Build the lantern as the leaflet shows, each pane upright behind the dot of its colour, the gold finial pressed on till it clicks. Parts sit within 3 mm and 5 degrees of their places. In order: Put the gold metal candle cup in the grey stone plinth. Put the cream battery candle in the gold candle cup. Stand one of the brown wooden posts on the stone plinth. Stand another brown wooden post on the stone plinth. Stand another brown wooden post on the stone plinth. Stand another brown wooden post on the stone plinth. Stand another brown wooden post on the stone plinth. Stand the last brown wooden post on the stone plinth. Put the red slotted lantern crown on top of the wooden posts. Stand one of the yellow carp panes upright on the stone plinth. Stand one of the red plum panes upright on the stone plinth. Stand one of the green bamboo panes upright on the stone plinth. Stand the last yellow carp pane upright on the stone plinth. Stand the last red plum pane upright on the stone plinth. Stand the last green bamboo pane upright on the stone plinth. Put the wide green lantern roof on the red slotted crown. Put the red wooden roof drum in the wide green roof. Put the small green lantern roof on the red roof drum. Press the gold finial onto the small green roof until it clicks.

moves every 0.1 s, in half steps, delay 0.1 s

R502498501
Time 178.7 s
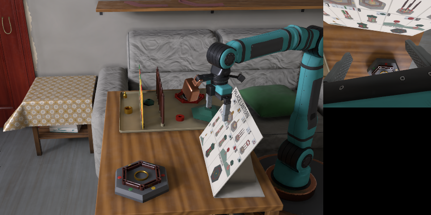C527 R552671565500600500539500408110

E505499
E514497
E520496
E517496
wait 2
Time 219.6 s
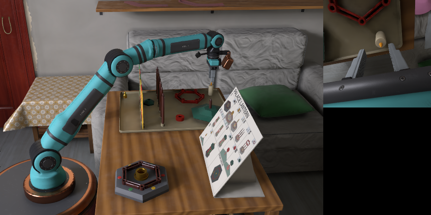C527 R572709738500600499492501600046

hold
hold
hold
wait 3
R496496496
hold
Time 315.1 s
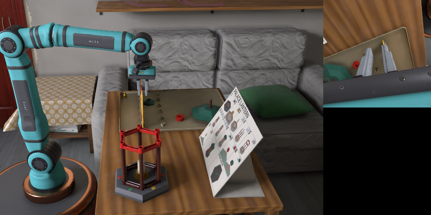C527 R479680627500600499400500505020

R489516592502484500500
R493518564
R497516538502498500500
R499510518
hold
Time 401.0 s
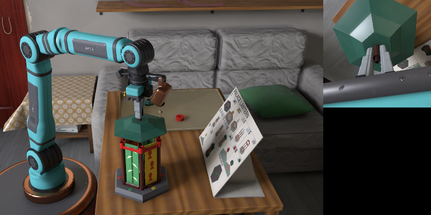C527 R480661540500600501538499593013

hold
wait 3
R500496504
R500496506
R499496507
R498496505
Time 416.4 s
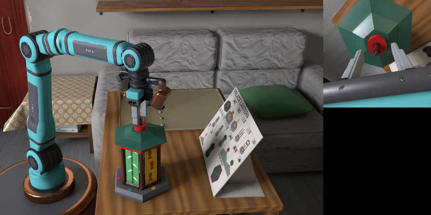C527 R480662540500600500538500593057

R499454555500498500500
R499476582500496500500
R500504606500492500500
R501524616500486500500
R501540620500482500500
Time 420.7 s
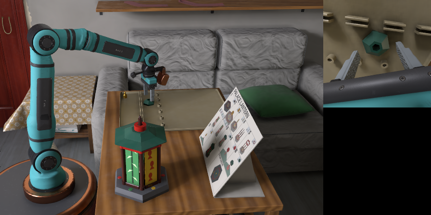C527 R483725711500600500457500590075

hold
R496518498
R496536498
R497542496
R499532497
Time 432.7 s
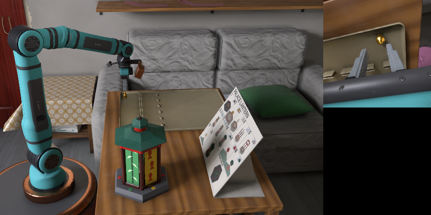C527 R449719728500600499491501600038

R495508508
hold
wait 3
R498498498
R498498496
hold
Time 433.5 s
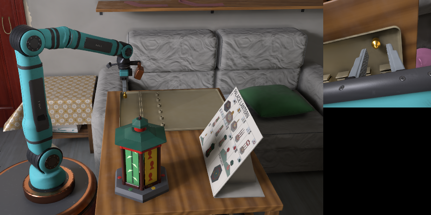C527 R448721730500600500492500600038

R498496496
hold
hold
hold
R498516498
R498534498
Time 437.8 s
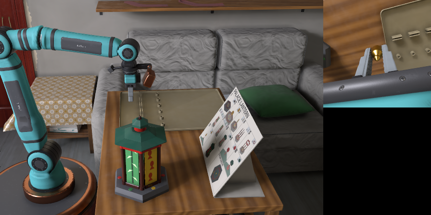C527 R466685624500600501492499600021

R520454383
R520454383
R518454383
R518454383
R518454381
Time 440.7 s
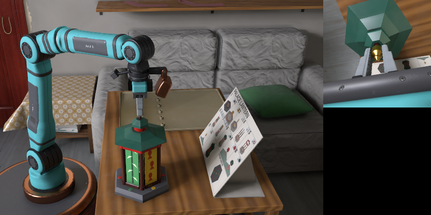C527 R480657540500600500492500600021

R498524504
R498522504
R498518502
R498512502
R500516502
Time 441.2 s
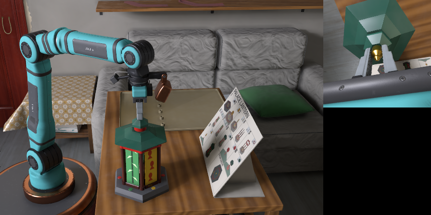C527 R480661541500600500492500600021

R500518502
R500518502
hold
hold
hold
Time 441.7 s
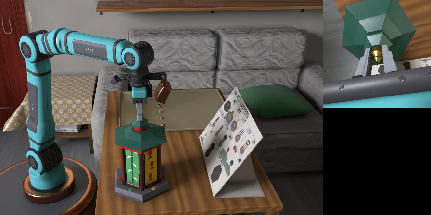C527 R480662541500600500491500600021

R498506502
R498502502
R498496502
R498490502
hold
R498490504
hold
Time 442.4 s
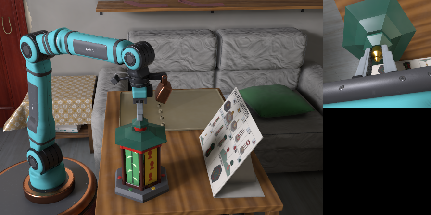C527 R480662540500600500492500600021

hold
hold
R498498502
R498502502
R498502502
R498500502500500500520
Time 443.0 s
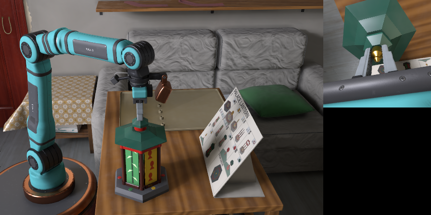C527 R480662540500600500492500600021

hold
hold
hold
R498494502
R498476502
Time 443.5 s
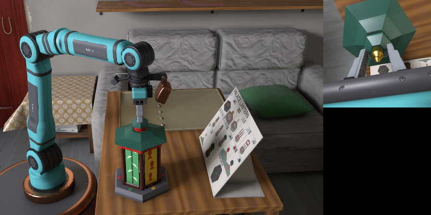C527 R480663540500600500492500600041

R498456504
R498442504
R493438507
R481430514
R468420525
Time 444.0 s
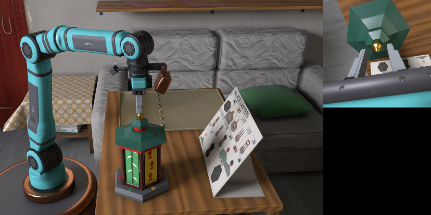C527 R479652541500600500492500600041

R457418534
R455424536
R457442532
R466460527
R476480520
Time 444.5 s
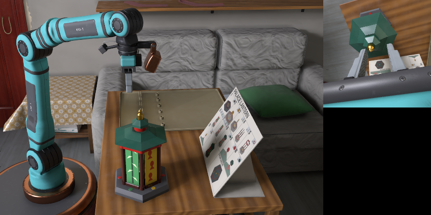C527 R470636548500600500492500600041

R487496513
hold
hold
hold
hold
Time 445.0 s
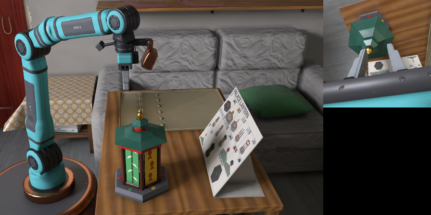C527 R468635549500600500492500600041

hold
hold
hold
hold
hold
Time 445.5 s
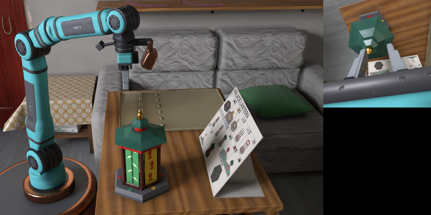C527 R468635549500600500492500600041

hold
hold
hold
hold
hold
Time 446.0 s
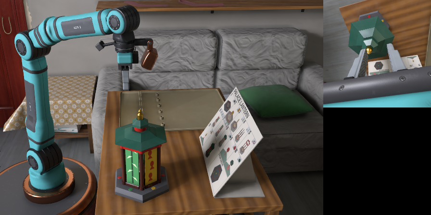C527 R468635549500600500492500600041

done
